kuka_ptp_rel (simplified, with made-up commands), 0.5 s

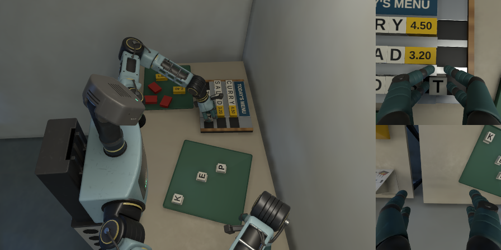R joints 121 60 -96 106 111 -106 -42, 427 -262 302, 0 0 -100, 0 100 0, 112, tips 19 -66 131, 19 66 131, -19 66 131, -19 -66 131. L joints 53 97 -76 122 70 -49 121, 417 402 40, 37 -2 -93, -4 -100 0, 15, tips 19 17 129, 19 -14 129, -19 -24 131, -19 23 131. Torso joints 682. Base. Camera 225 -491 1162, 5 60 -80, 100 -8 0

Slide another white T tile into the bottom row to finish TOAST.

L: PTP_REL {A1 -0.35, A2 0.88, A3 0.24, A4 -2.78, A5 3.28, A6 1.26, A7 -4.61}
